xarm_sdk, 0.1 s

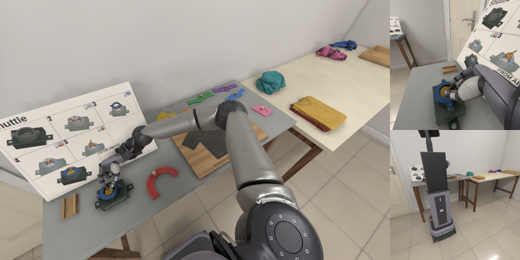R 434 103 893, -57 50 -66, 66 75 1, 7, tips 12 25 104, 13 53 105, 5 36 63, -8 34 55. Base. Camera 116 -43 1398, 55 -35 -76, -53 -85 0
arm.set_servo_cartesian([434.2, 103.4, 893.4, 179.3, -49.0, 139.5])
arm.set_gripper_position(76)
arm.move_thumb(12.2, 25.0, 104.4)
arm.move_index(12.7, 53.4, 105.5)
arm.move_middle(5.4, 36.3, 62.6)
arm.move_ring(-8.4, 33.9, 55.3)
base.move(0.0, 0.0, 0.0)

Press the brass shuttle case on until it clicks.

arm.set_servo_cartesian([433.3, 103.8, 889.9, 178.5, -49.1, 140.0])
arm.move_thumb(12.5, 24.6, 104.4)
arm.move_index(12.6, 53.2, 105.4)
arm.move_middle(5.3, 36.2, 62.7)
arm.move_ring(-8.4, 33.9, 54.6)
base.move(-0.1, 0.0, 0.0)
